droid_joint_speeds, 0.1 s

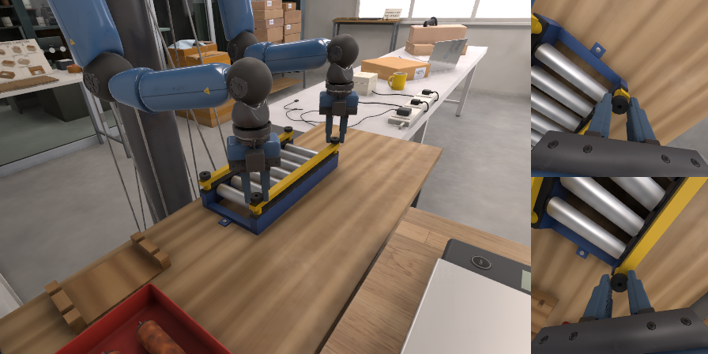R joints -14 3 96 0 -99 60, 441 -128 96, -1 0 -100, 72 69 0, 26. L joints -1 2 97 0 -99 -59, 448 211 97, 0 0 -100, 87 50 0, 26. Torso joints 845. Base. Camera 765 -498 435, -54 66 -52, 79 61 -4

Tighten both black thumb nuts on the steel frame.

[-0.02, 0.00, 0.00, -0.02, 0.01, 2.23, 0.84, 0.01, 0.00, 0.00, 0.01, 0.01, -2.23, 0.84, 0.000, 0.000, 0.000, 0.00]
